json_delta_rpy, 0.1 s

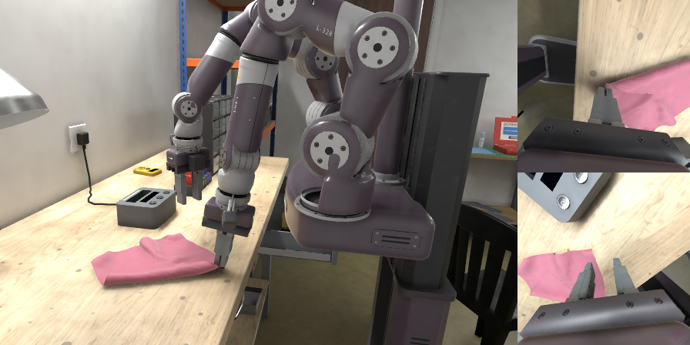R 397 -25 256, -1 -2 -100, -60 -80 2, 35. L 271 135 187, 15 0 -99, 99 -1 15, 2. Base. Camera 105 785 562, 14 -95 -27, -99 -16 4

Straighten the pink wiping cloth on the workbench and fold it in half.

{"right": {"position": {"x": 1.2, "y": 11.6, "z": -5.9}, "rotation": {"roll": -0.1, "pitch": 0.0, "yaw": 9.7}}}
